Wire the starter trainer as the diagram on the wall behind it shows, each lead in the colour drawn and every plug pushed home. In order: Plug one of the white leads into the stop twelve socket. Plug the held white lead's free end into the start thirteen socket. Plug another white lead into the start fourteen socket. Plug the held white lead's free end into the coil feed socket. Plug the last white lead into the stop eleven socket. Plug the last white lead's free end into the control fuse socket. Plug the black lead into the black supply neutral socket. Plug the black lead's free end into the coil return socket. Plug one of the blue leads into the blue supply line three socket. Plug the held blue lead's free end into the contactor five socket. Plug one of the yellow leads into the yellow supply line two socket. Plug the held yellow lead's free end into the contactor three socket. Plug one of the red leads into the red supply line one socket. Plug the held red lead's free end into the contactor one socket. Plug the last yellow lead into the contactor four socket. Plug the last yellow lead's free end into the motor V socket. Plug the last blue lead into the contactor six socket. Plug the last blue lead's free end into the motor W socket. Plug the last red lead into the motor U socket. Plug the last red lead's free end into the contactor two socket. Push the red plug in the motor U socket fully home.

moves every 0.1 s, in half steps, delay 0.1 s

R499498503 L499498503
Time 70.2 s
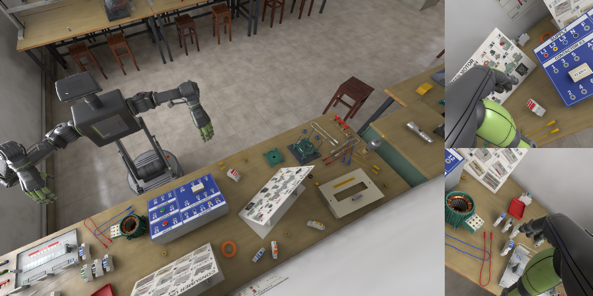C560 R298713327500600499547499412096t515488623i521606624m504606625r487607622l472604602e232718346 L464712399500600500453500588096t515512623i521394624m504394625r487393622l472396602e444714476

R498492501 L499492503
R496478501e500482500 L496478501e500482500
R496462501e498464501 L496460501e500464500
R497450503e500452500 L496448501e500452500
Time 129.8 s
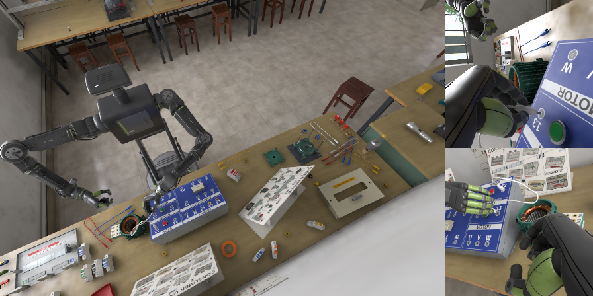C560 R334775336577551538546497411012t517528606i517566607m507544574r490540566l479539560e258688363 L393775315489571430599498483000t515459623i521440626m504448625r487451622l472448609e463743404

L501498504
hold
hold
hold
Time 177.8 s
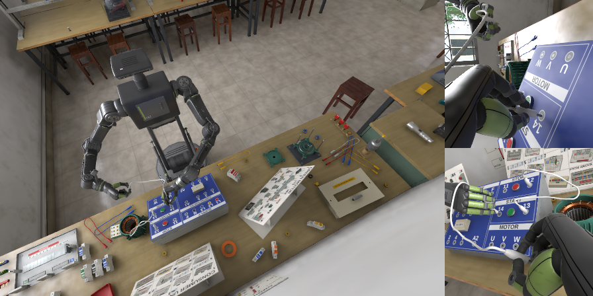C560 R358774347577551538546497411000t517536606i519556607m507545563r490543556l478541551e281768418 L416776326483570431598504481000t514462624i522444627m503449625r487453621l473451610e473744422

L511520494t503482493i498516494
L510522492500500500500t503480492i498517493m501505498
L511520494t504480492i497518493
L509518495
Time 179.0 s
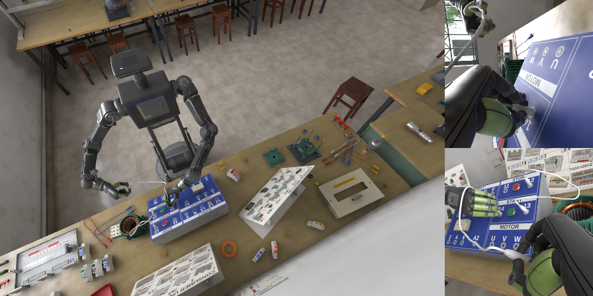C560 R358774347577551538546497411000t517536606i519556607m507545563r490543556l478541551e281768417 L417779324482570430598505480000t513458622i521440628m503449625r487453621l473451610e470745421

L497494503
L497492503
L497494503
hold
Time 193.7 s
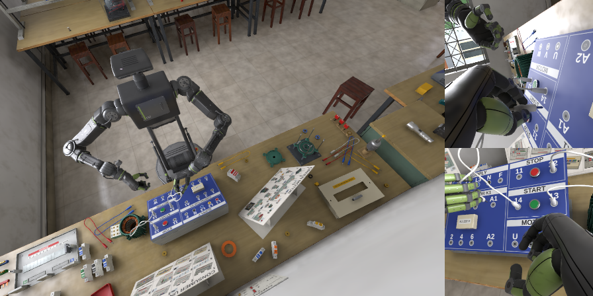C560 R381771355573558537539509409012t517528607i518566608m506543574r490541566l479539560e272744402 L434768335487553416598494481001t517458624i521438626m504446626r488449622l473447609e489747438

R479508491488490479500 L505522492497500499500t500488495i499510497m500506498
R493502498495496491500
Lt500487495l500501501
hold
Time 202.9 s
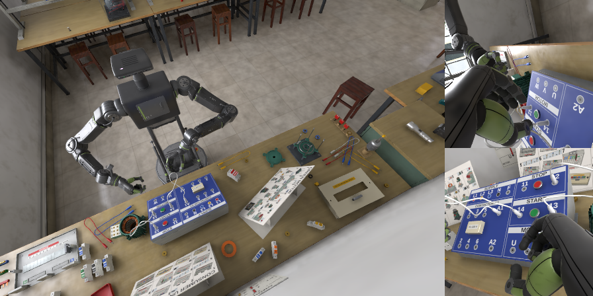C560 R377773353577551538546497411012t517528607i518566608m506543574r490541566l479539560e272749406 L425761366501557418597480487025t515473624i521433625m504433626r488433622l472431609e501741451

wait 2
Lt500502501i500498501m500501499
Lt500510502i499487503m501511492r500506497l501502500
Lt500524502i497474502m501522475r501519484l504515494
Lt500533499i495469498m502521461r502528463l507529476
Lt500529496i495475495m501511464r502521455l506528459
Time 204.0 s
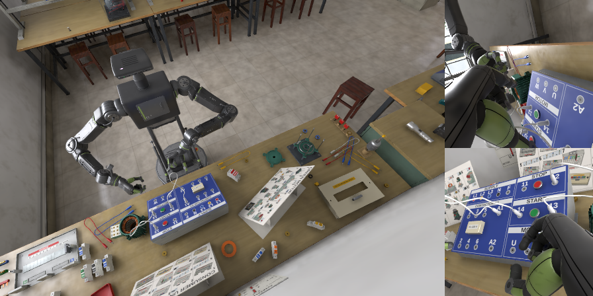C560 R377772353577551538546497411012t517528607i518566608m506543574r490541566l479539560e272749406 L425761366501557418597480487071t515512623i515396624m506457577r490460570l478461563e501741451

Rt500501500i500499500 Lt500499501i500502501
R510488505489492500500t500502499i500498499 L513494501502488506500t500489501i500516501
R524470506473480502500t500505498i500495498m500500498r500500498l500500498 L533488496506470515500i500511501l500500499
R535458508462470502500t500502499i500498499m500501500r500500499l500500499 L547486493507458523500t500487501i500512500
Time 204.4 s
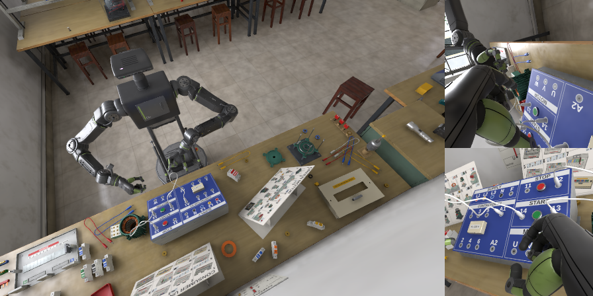C560 R379770354574555539552489415009t517530606i518564607m506543574r490541566l478539559e274751405 L428760366506558419599485497058t515505624i515408625m506457574r490460566l479461560e502741453

R537456507460468502500t501504499i501496499m500500498r500500498l501500498 L550484492507454525500i500512500
R537456507460470502500t500498501i500502501m500500502r500500501l501500501 L550484492509454524500i500513500
R535456508460470502500 L548484492509454524500t500497498i500512500
R536456510460468502500 L548484492507454523500t500492499i500512500
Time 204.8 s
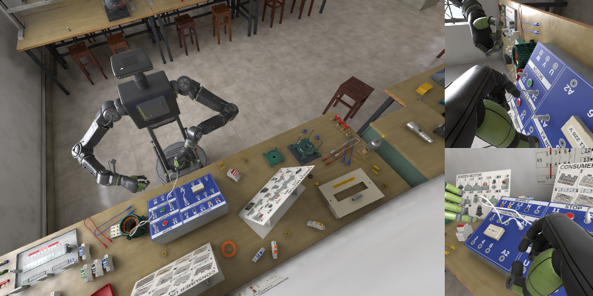C560 R387762355564567537570468436008t518531606i518564607m506543574r490540566l479539559e282755398 L440758364521566428595503531042t515496625i515421625m506457574r490460566l479461560e502744457

R536456510460468500500 L550484492507454523500t500490500i500511500
R536456510460468500500 L550484492509454524500t500489500i500505500
R534458511460470502500 L552484491509454524500t500489500i500504500
R534456511460470502500 L551484489509454522500t500490500
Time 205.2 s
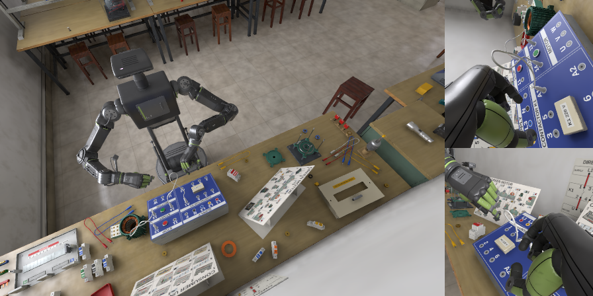C560 R394753356555578530582454467009t517529606i518565607m506543575r490541566l479539559e292756389 L451755362531575441577516561025t515484624i515430626m506457574r490460566l479461560e502747458

R534458511460470502500 L550484490509454522500t500497500i500502500
R534458511460468502500 L550482490509454522500t501496499i501508498m500500499r500500499l500500499
R534458511460468500500 L551482489509454522500t500496500i500501500m500499500r500500499l500501500e499494487
R534456511461468500500 L554482490507454523500t500494499i500505499m500499500l500500499e496492484
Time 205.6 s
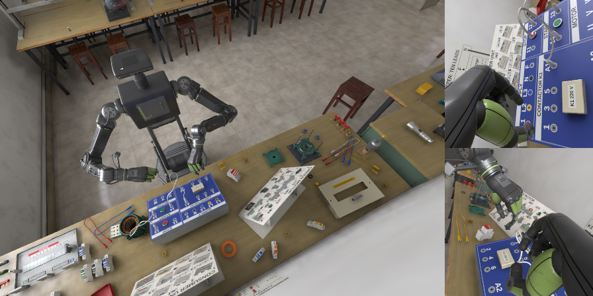C560 R401745357549585518587450502009t517529606i518565607m506543575r490541566l479539559e302754379 L463752360535584457548523585016t515477624i516436625m506457573r490460566l479461559e501747456

R534458511462470502500 L552484491507454525500t501487497i501510497m500500498r500500497l500500498
R534458511460470502500 L553484488509454524500t500498500i500501500m500500501r500500501l501500500
R532460511460470502500 L553482488509454522500t499502501i499494501l500500501
R532460511460470500500 L554482490509454522500t499505502r500500502
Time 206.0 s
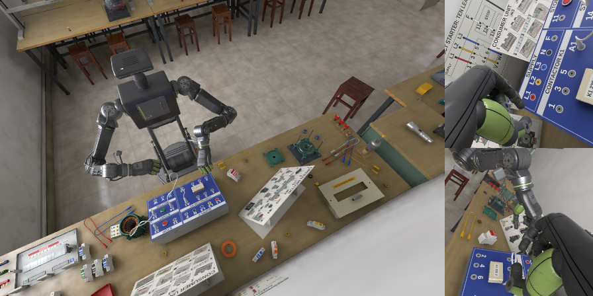C560 R409737358545589503583457535009t517529606i518565607m506543575r490541566l479539559e314748371 L474750359530592474512523596010t515472624i516437625m506456574r490460566l479461559e499746451

R532460511460468500500 L554484490509454522500l500500501
R533458513460468502500 L554484490509454522500t500501500
R532458511460470502500 L556484490509454522500
R532460511460470500500 L557482491509454522500
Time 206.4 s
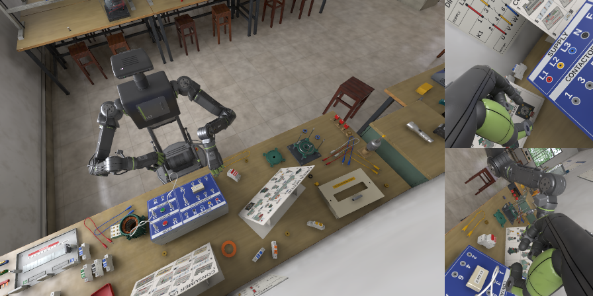C560 R416728359546588487571472564009t517529606i518565607m506543575r490541566l479539559e325739365 L485747357519598489475516596015t515474624i515433625m506456575r490460566l479461560e497743446

R532462511460468500500 L557482491509454522500
R531460509460468502500 L554484490507454523500
R530460510460470502500 L555484492507454523500
R523470509470478501500 L541488495506466517500
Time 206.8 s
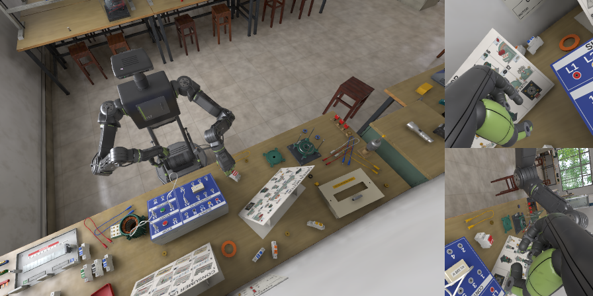C560 R423720360550583473553495584009t517529606i518565607m506543575r490541566l479539559e336730362 L497744355503600498442503582015t515474624i515433625m506456575r490460566l479461560e495738439

L517492500503484507500
R499496503497498499500 L501496502
L496496501
hold
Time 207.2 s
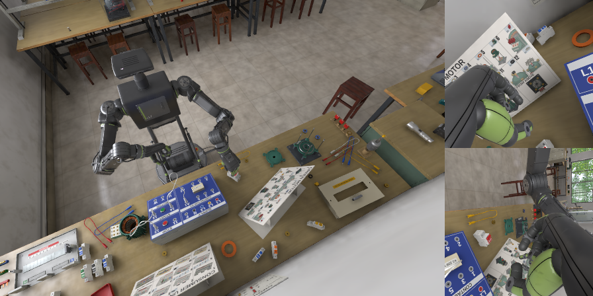C560 R424718361551581471549500587009t517529606i518565607m506543575r490541566l479539559e338728362 L499744355499600500437500577015t515474624i515433625m506456575r490460566l479461560e494737438

hold
R498498501
R496498500 L498498501
hold
hold
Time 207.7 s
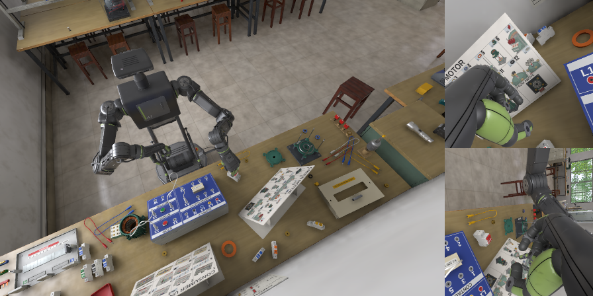C560 R424718360551581471550500587009t517529606i518565607m506543575r490541566l479539559e338728362 L499744355500600500437500577015t515474624i515433625m506456575r490460566l479461560e494737438

hold
hold
B500503500
B501507500
B501511500
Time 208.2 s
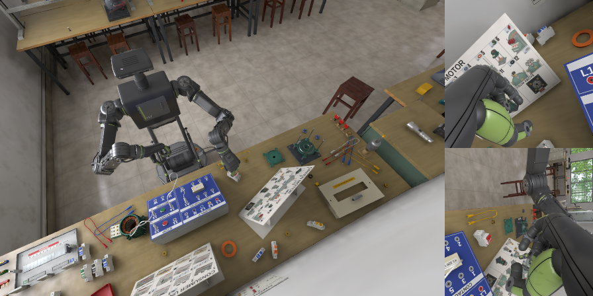C560 R424718361551581471550500587009t517529606i518565607m506543575r490541566l479539559e339728362 L499743355500600500437500577015t515474624i515433625m506456575r490460566l479461560e496737438

L503500503 B501515500
B502520500
B502524500
B502528501
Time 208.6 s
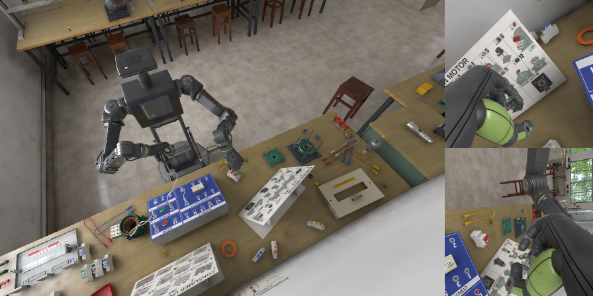C560 R431718363551581471550500587009t517529606i518565607m506543575r490541566l479539559e347728365 L506744357500600500437500577015t515474624i515433625m506456575r490460566l479461560e503737441

B503533501
B504537501
B504540500
B504543500
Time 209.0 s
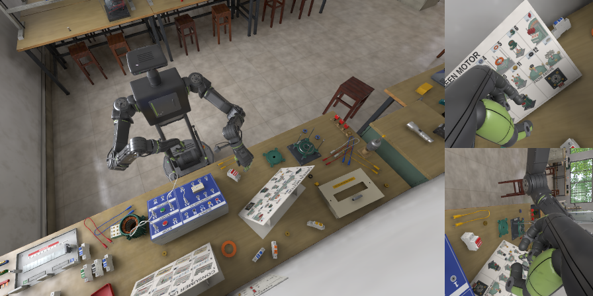C560 R445718368551581471549500587009t517529606i518565607m506543575r490541566l479539559e361728370 L520744362500600500437500577015t515474624i515433625m506456575r490460566l479461560e518737446

B504547501
B504550501
R501498504 B504553501
B505556501
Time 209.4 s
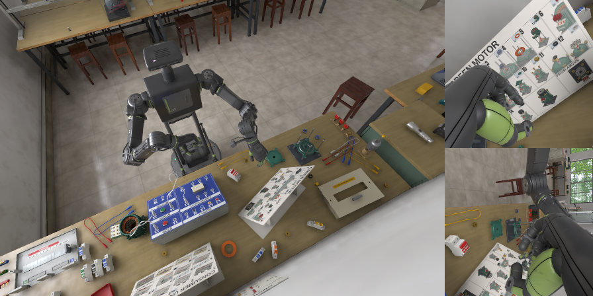C560 R465718375551581471549500587009t517529606i518565607m506543575r490541566l479539559e382728377 L540744369500600500437500577015t515474624i515433625m506456575r490460566l479461560e538737454

B506559501
B506561500
B505563501
B505565501
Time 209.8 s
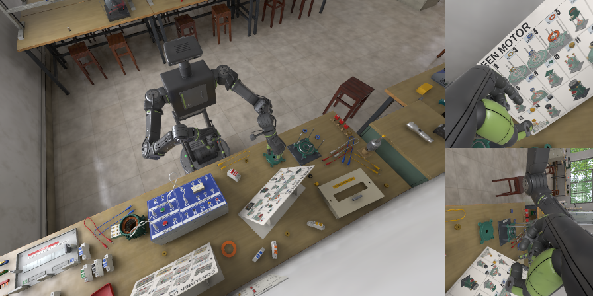C560 R489719383551581471549500587009t517529606i518565607m506543575r490541566l479539559e407728385 L565744378500600500436500577015t515474624i515433625m506456575r490460566l479461560e563737463

B506566501
B506567501
B506569501
B506570501
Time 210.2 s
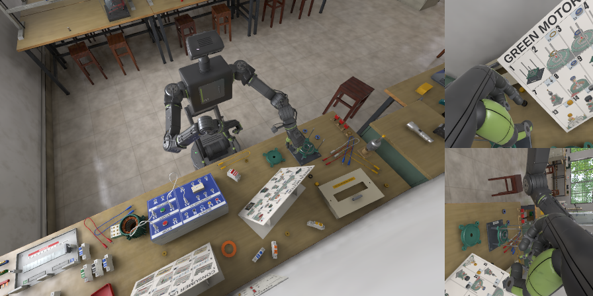C560 R517719393551581471549500587009t517529606i518565607m506543575r490541566l479539559e434728395 L592744389500600500436500577015t515474624i515433625m506456575r490460566l479461560e590737473

B506569501
B506569501
B506570501
B506569501
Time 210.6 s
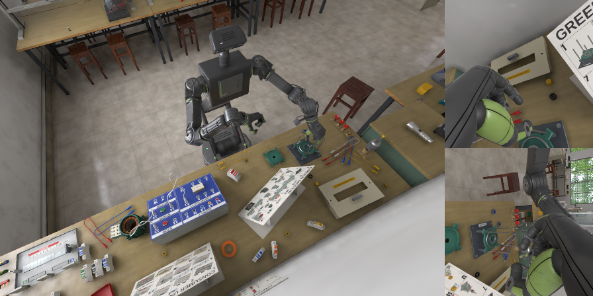C560 R546719404551581471549500587009t517529606i518565607m506543575r490541566l479539559e463728405 L621744399500600500436500577015t515474624i515433625m506456575r490460566l479461560e619737484

B506568501
B507567501
B506566501
B506565501
